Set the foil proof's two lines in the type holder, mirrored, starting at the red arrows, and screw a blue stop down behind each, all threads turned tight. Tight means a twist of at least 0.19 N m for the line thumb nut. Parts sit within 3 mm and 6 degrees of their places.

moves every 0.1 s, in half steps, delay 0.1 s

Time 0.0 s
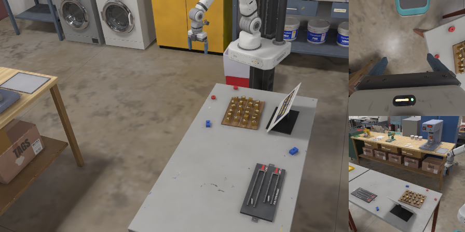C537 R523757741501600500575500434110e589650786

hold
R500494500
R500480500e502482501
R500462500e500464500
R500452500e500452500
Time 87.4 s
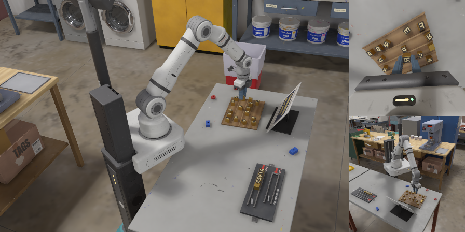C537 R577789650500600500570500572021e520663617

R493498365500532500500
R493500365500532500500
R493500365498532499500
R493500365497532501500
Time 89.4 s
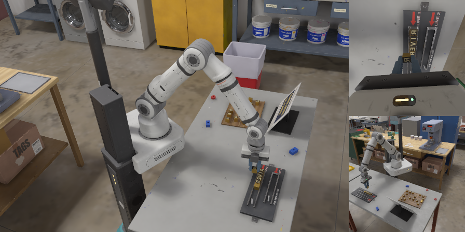C537 R568789513500600500594500466021e516659546

R499532453499510502500
R501536477500506500500
R501536492
R501532498
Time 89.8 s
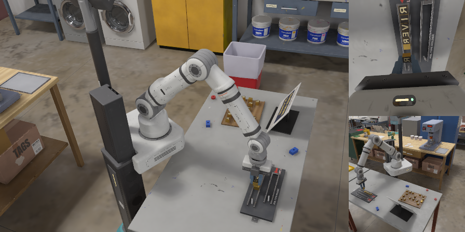C537 R567795502500600500591500458021e518665538

R500526500
R500516500
R500506500
hold
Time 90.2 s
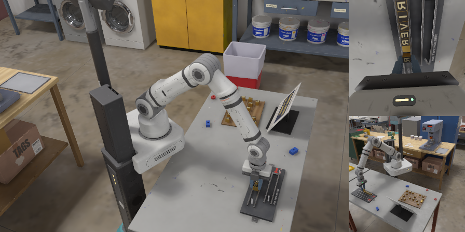C537 R567801502500600500591500458021e520668536

R500500500
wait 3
R500502500
R500508500
R500514500
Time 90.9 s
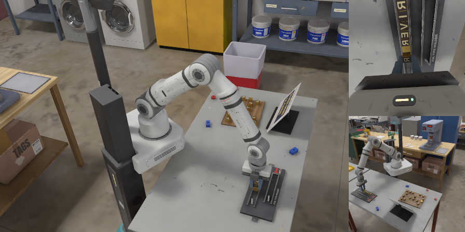C537 R567801502500600500591500458021e520669536

R499518502
R501516503
R503512503
R501508503
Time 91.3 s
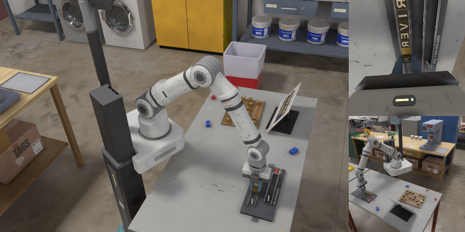C537 R567805502500600500591500458021e522671535

R501504504
hold
hold
R500502500
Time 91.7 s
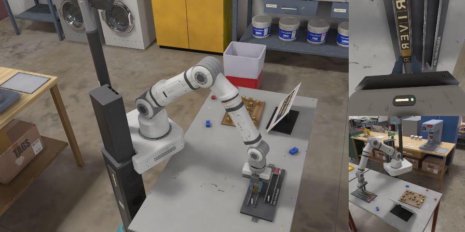C537 R567805502500600500591500458021e523671535

hold
R500502500500500500510
R500502500500500500506
hold
hold
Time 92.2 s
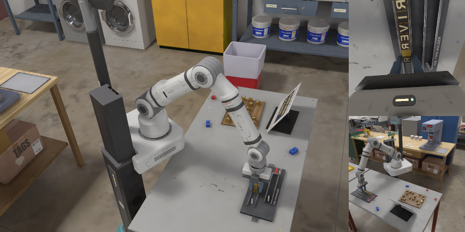C537 R567806502500600500591500458027e523671535

hold
R500492500
R499480502
R499458510500496500500
R498440525500490500500
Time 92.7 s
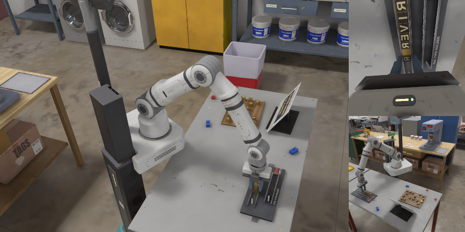C537 R567803503500600500591500458027e522670536

R499436559500474500500
R498448594500460500500
R497470621500450500500
R495488633499444502500
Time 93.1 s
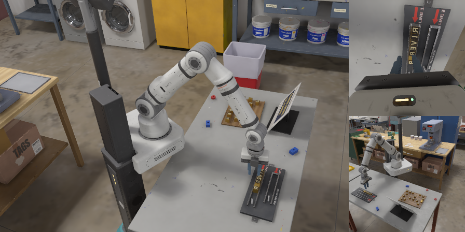C537 R567791517501600500598499478027e517661545

R494498639499440502500
R495500640500440500500
R495500640502440501500
R495500640502440501500
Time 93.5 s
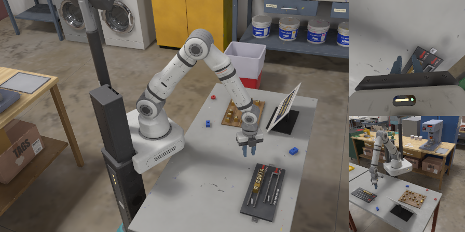C537 R566791545500600499598500520027e517655560

R495500640502440501500
R495500642502440501500
R495500640502440501500
R497500640501440498500
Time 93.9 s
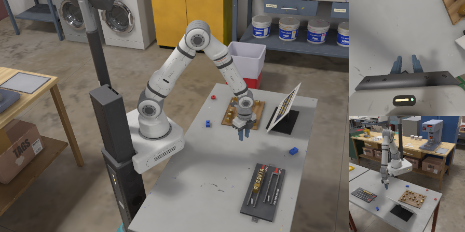C537 R565791574500600500581500559027e517652576

R497500640500442500500
R495500642502442501500
R496502638502442501500
R498504632502444501500
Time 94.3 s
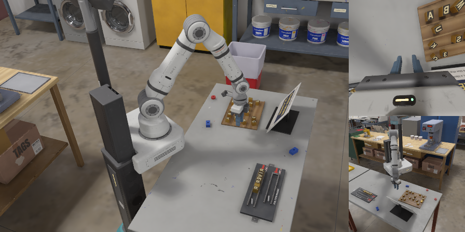C537 R565791603500600499549500587027e516652591

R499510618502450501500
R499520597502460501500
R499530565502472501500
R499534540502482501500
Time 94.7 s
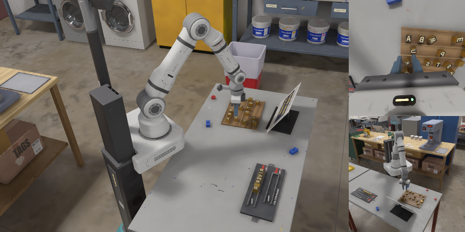C537 R564794625500600500518500598027e517656605

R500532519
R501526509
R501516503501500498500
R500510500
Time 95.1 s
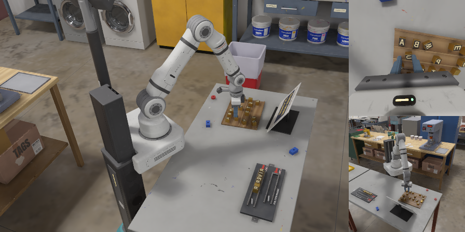C537 R564800629500600500513500599027e521660609

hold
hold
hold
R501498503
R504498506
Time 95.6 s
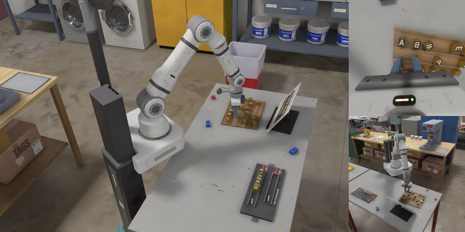C537 R564801629500600500513500599027e521661610

R508500513500502500500
R511500518500504500500
R512500521500506500500
R511498518
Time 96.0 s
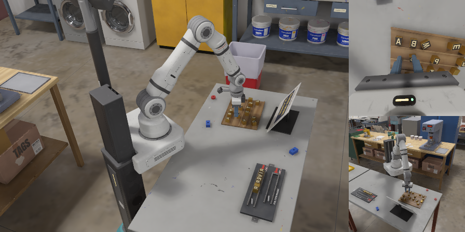C537 R566800631500600500514500599027e522662611

R507500511
R504500506500502500500
hold
hold
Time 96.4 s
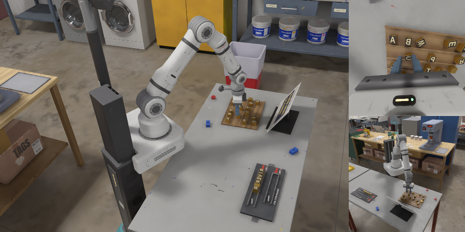C537 R568801634500600500516500599027e522663612

hold
R503500503500498500500
R507502504
R507510504500498500500
R505518504
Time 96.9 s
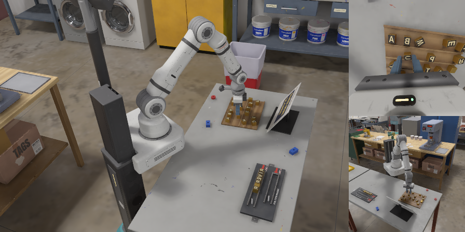C537 R568801635500600500516500599027e523663613

R501524503
R500524500
R500516500
R500508500
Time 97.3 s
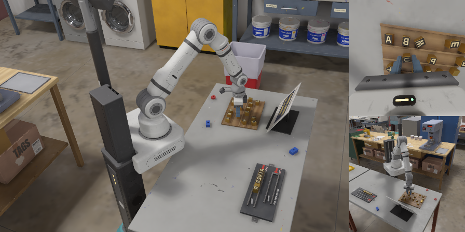C537 R569805635500600500516500599027e525666614

R500504500
hold
hold
R500498500500500500484
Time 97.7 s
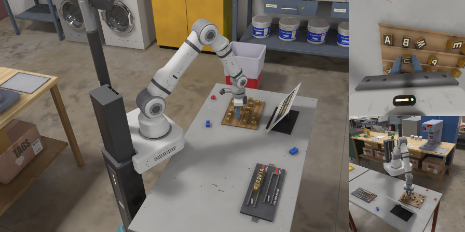C537 R569806635500600500516500599027e526667614

hold
hold
hold
hold
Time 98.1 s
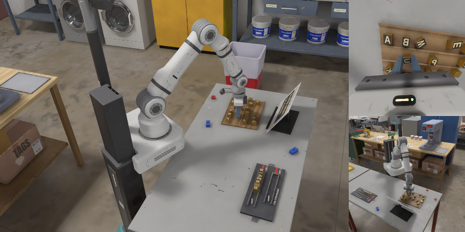C537 R569806635500600500516500599021e526667614

hold
R500492500
R499480497
R498454493500498500500
R499434483500496500500
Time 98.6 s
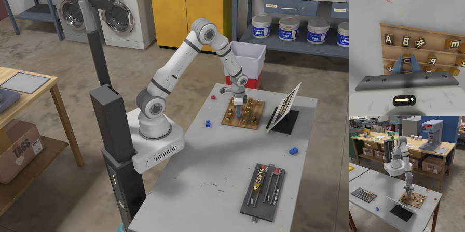C537 R569804635500600500515500599021e525666614

R499424458500488500500
R498432425500480500500
R498452392500472500500
R498474373500466500500
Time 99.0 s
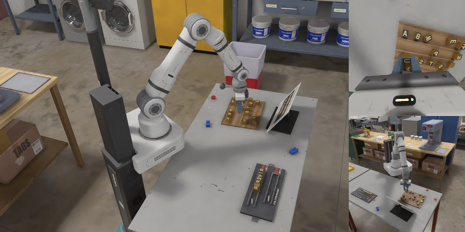C537 R569790624501600501505499600021e518656606

R497492364497464501500
R498498362497464501500
R498500362498462499500
R498500362498462499500
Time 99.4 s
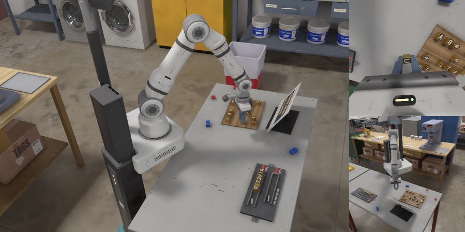C537 R568787596500600501480499598021e516652591

R498500360498462499500
R498500360498464499500
R498500360498464499500
R498500362497462501500
